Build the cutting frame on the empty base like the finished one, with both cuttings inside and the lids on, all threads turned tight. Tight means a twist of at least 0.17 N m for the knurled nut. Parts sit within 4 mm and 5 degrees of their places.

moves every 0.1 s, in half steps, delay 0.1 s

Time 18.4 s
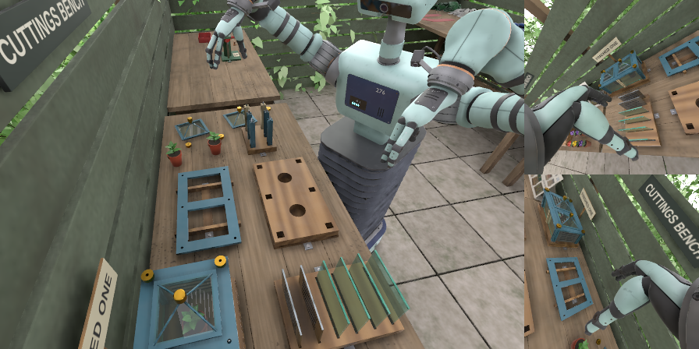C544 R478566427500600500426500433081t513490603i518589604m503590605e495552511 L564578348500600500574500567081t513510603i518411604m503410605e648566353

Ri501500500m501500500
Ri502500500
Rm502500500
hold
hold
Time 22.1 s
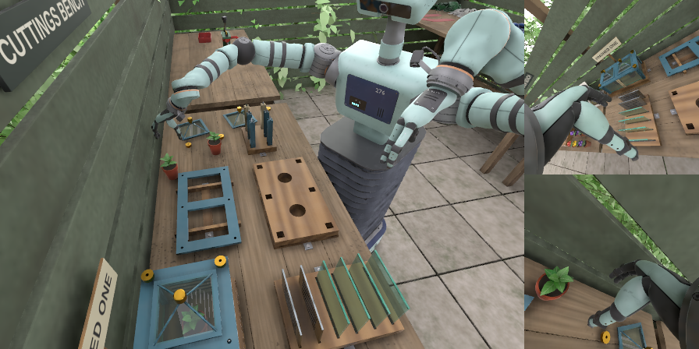C544 R415639445500600500401500513072t513497604i520581605m505581605e482585503 L564578348500600500574500567081t513510603i518411604m503410605e648566353

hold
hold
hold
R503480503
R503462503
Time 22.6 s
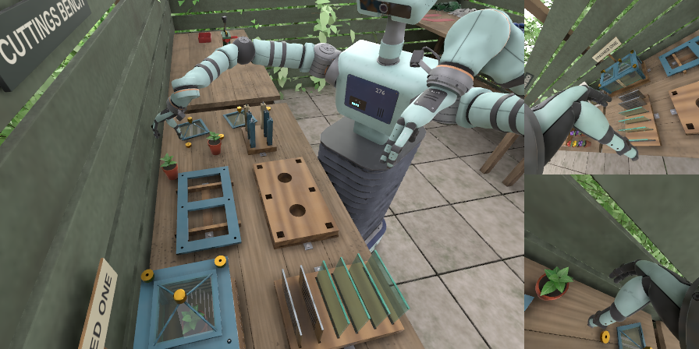C544 R415639445500600500401500513072t513497604i520581605m505581605e482585504 L564578348500600500574500567081t513510603i518411604m503410605e648566353

R504448502
R502440501
R502440501
R504444502
R504452502
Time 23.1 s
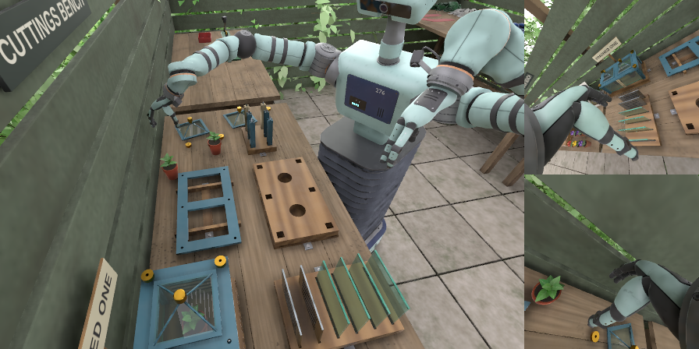C544 R415623445500600500401500513072t513497604i520581605m505581605e484578503 L564578348500600500574500567081t513510603i518411604m503410605e648566353

R502462501
R502478501
hold
hold
hold
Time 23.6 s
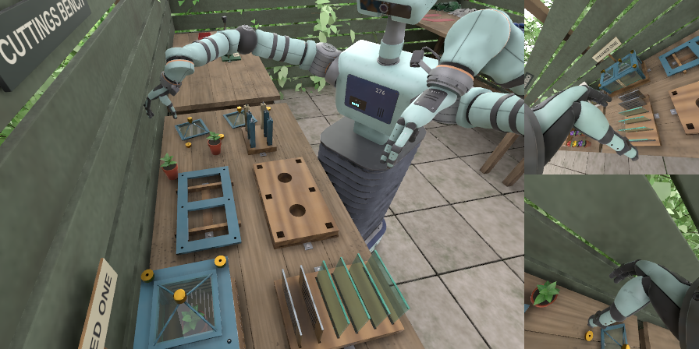C544 R415618445500600500401500513072t513497604i520581605m505581605e484576503 L564578348500600500574500567081t513510603i518411604m503410605e648566353

hold
hold
R503498503
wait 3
B502504500
B509514500
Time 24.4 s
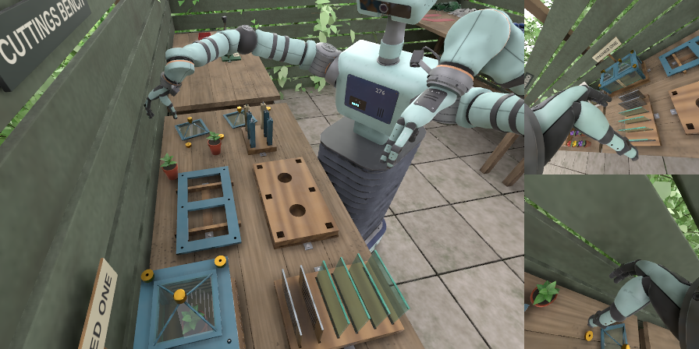C544 R415618445500600500401500513072t513497604i520581605m505581605e484576502 L564578348500600500574500568081t513510603i518411604m503410605e648566352

B517526500
B523536499
B526542499
B525541500
B520533500
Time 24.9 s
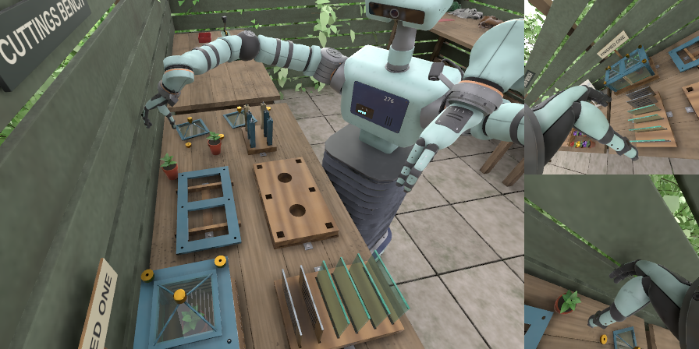C544 R418619424500600500401500513072t513497604i520581605m505581605e488576480 L567578326500600501574500567081t513510603i518411604m503410605e652566330

B513520500
hold
hold
hold
hold
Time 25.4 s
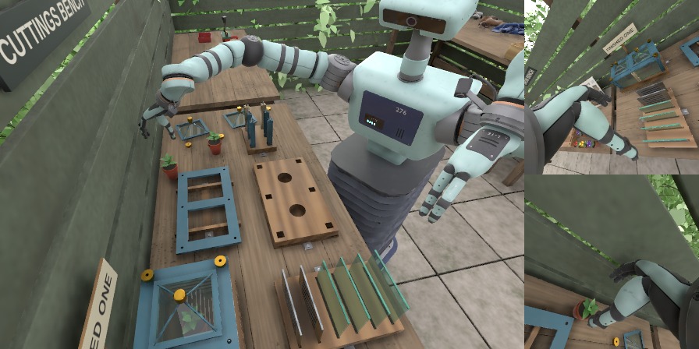C544 R420618418500600500401500513072t513497604i520581605m505581605e489576475 L569577320500600500574500567081t513510603i518411604m503410605e653566324

hold
hold
hold
hold
hold
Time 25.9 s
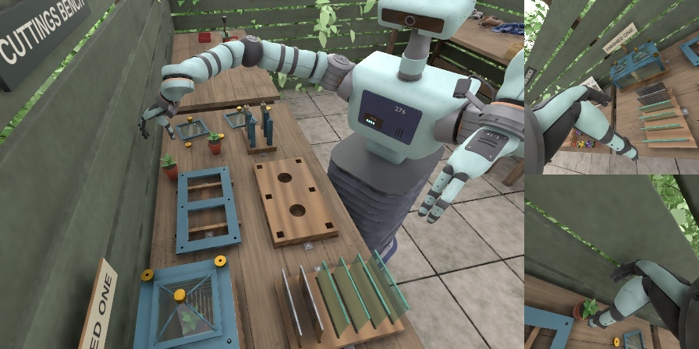C544 R420618416500600500401500513072t513497604i520581605m505581605e489576474 L569578318500600500574500567081t513510603i518411604m503410605e653566324

hold
R502476501500506500500
R501460503500512500500
R497482516500516500500
R491516531500520500500
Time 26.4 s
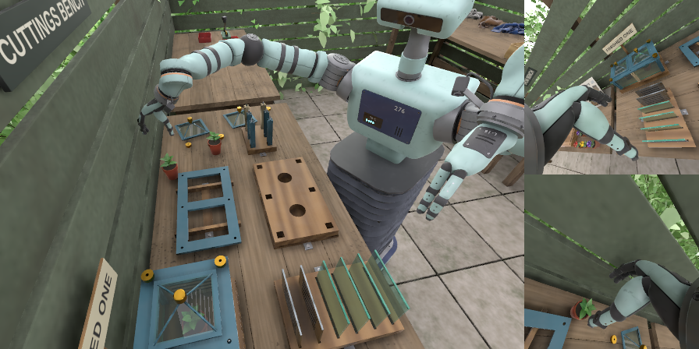C544 R420614418500600500402500519072t513497604i520581605m505581605e490574473 L569578319500600500574500567081t513510603i518411604m503410605e653566324

R488550534500522500500
R486572531500524500500
R491572525500522500500
R494562519500518500500
R498550514499514502500
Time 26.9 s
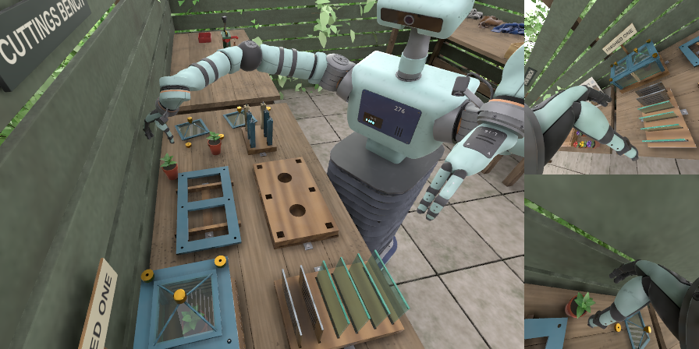C544 R416630425500600500408501539072t513497604i520581605m505581605e488582473 L569578319500600500574500567081t513510603i518411604m503410605e653566324

R500540509499512502500
R502528505500508500500
R501516503
R502506501500502500500
hold
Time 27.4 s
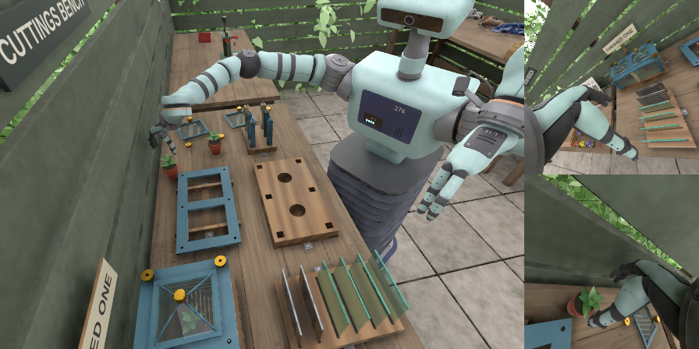C544 R415639427500600500411500546072t513497604i520581605m505581605e488585471 L569578319500600500574500567081t513510603i518411604m503410605e653566324

hold
hold
hold
R502510501
R502526501
R502538501502500501500
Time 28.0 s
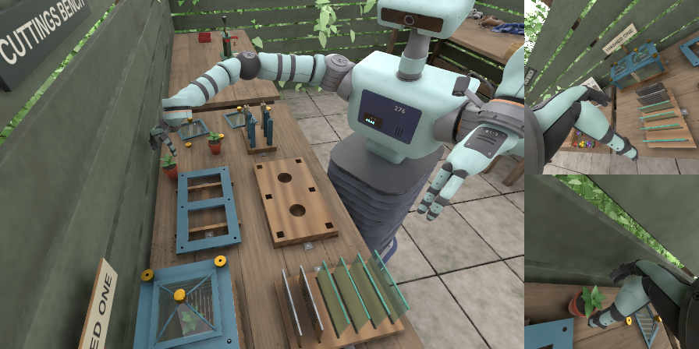C544 R415643427500600500412500547072t513497604i520581605m505581605e487587471 L569578319500600500574500567081t513510603i518411604m503410605e653566324

R502546501t500504500i500496500m500497500
R504550502i500497501m500499500
R504548502t500508501i500495501m500496500
R503540503t500501500i500499500m500499500
R501530503t500504500i500498500m500498500
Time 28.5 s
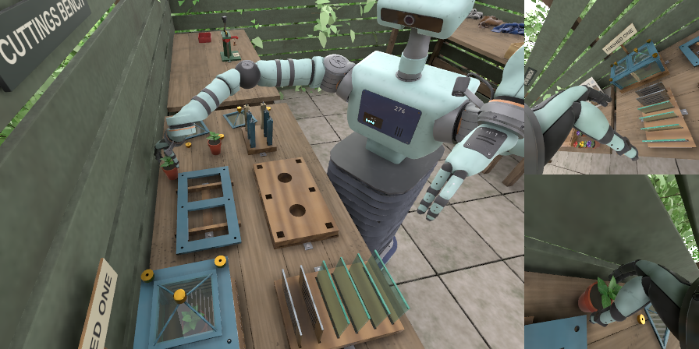C544 R415657427500600501412500547062t513503605i520577606m505578605e487594469 L569578319500600500574500567081t513510603i518411604m503410605e653566324

R502514501t500499500i500500499
Rt500499500
Rm500499500
Rt500502500i500497500m500497500
Rt500508500i500493501m500492500
Rt500510500m500489500
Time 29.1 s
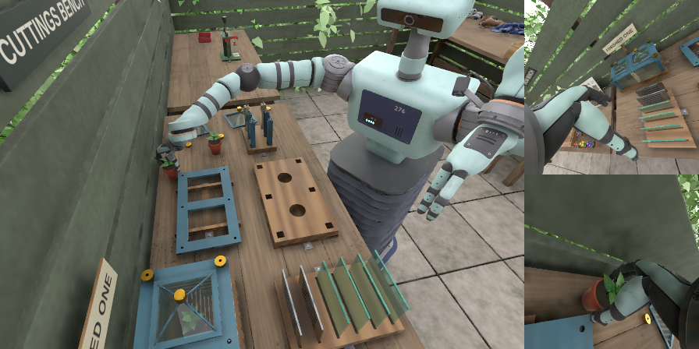C544 R415659427500600501412500547057t513505605i520573605m505574605e487596469 L569578319500600500574500567081t513510603i518411604m503410605e653566324

Rt500504500i500494500m500495500
Rt500498500i500501500m500500499
Rt500503500i500499500m500499500
Rt500509500i500498500m500497500
Rt500512499i500495500m500495500
Rm500495499
Ri500494500m500493499
Rt501510499
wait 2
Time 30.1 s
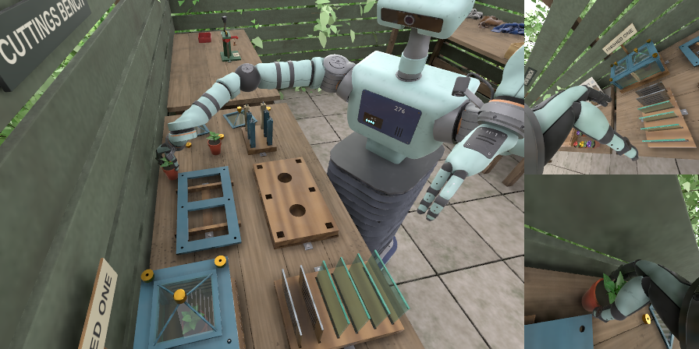C544 R415659427500600501412500547048t513509605i520570606m505569605e487596469 L569578319500600500574500567081t513510603i518411604m503410605e653566324

R506472501
R512444498500502500500
R533432488500506500500
R560434478500508500500
R583452469500508500500
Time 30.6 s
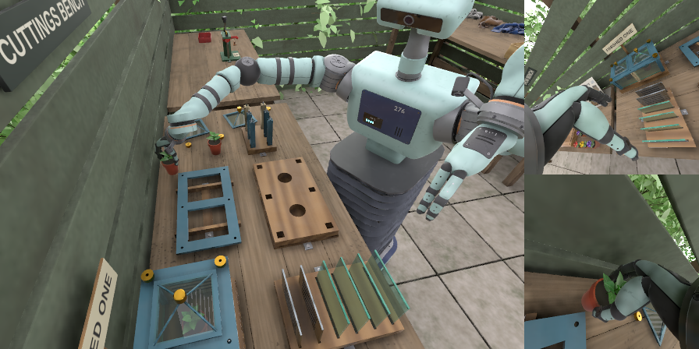C544 R420648425500600500413499549048t513509605i520570606m505569605e487586472 L569578319500600500574500567081t513510603i518411604m503410605e653566324

R597470462498508499500
R603484459499508497500
R603490458501508498500
R605492458501510498500e506490472
R605492458501510498500
